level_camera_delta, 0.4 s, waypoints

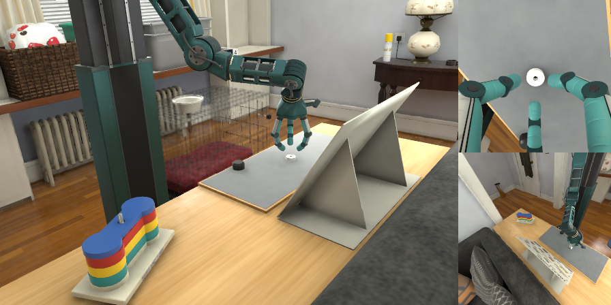R 172 432 1084, 0 100 -1, -11 -1 -99, 41, tips 0 -29 153, 25 15 152, -25 14 152. Base. Camera 490, -2 38 92, 100 5 0

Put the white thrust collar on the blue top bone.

R501535499501500500501t500500500i500500500m500500500 B500500500
